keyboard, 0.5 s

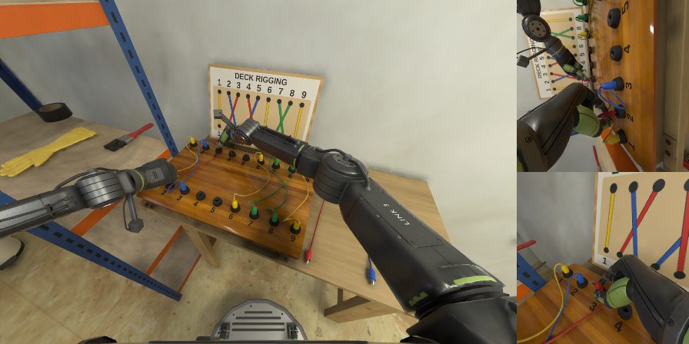R -162 429 579, -66 75 7, 7 -4 100, 4, tips 16 34 124, 16 59 125, 7 45 63, -10 43 56, -22 41 51. L -308 429 385, -41 69 60, -84 -3 -54, 2, tips 19 -35 124, 18 -59 125, 7 -45 63, -10 -43 56, -22 -42 50. Base. Head 0 46. Camera 524, 0 72 70, 100 0 0

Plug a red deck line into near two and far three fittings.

R> d1 f5 x4 thumb -1 5 -2 index 1 -5 -2 L> x2
